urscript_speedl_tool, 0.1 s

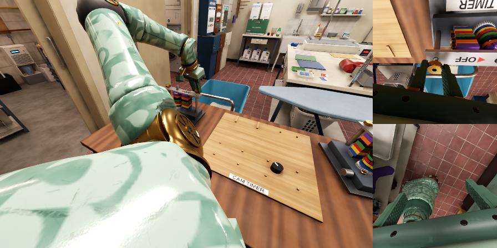R 389 301 -323, 0 100 0, 12 0 -99, 110. L 51 294 645, 27 93 26, -69 0 73, 27. Base. Head 83 38. Camera 476, 0 62 78, 100 0 0

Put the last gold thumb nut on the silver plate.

speedl(in_tool([0.000, 0.000, 0.000, 0.00, 0.00, 0.00]), a=5) # right
rq_move(0) # right
speedl(in_tool([0.009, -0.003, 0.017, 0.00, 0.00, 0.00]), a=5) # left
rq_move(206) # left
set_base([0.000, 0.000, 0.00])
set_head([0.00, 0.00])
